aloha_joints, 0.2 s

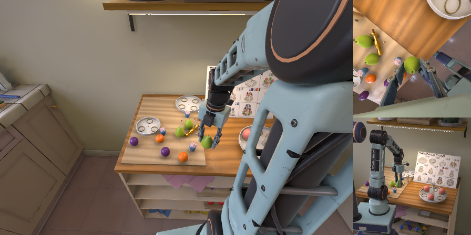R joints 14 5 3 125 0 50 34, 376 -70 127, -1 1 -100, -71 -70 0, 49. Torso joints 327. Base. Camera 3 122 620, 73 -11 -67, -15 -99 0
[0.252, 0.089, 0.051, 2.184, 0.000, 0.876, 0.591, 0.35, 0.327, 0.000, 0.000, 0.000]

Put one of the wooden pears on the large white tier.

[0.319, 0.102, -0.019, 2.155, -0.003, 0.892, 0.613, 0.28, 0.327, 0.000, 0.000, 0.000]
